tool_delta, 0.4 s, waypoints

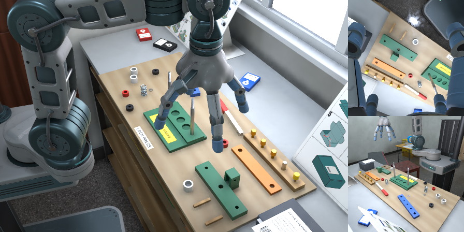R 52 509 587, 0 100 0, -26 0 97, 160, tips 0 -93 158, 93 0 158, 0 93 158, -93 0 158. Base. Camera 826, -1 66 75, 100 2 0

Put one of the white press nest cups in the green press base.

R501498500500500500500 B507500518
